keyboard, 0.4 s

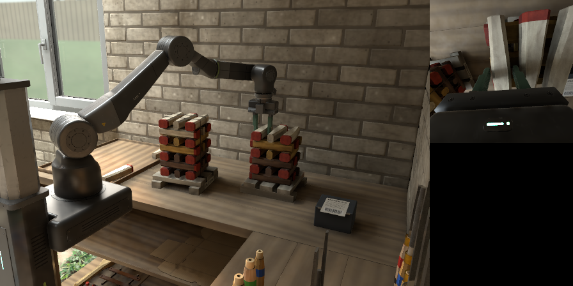R 195 379 1443, 1 100 3, 89 0 -46, 47. Base. Camera 625, 0 29 96, 100 -1 0

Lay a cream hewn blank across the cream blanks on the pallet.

> a20 r56 w4 k1
